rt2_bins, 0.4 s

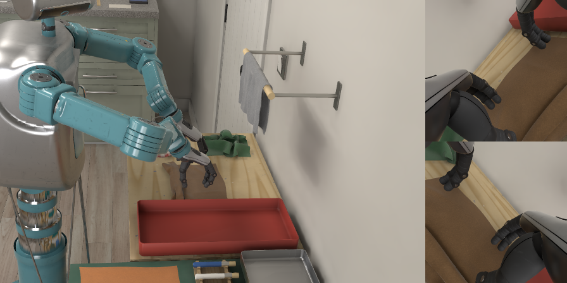R 492 -115 59, -1 0 -100, 98 19 -1, 49, tips 15 15 124, 21 79 125, 4 79 125. L 488 40 59, 0 0 -100, -99 17 0, 50, tips 15 -14 125, 21 -79 126, 4 -79 126. Base. Camera 262 -1662 1019, 15 87 -46, 99 -14 8

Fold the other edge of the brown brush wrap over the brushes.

0 163 118 126 128 129 115 123 128 128 128 128 128 128 128 128 128 164 140 126 128 129 140 122 128 128 128 128 128 128 128 128 128 128 128 128
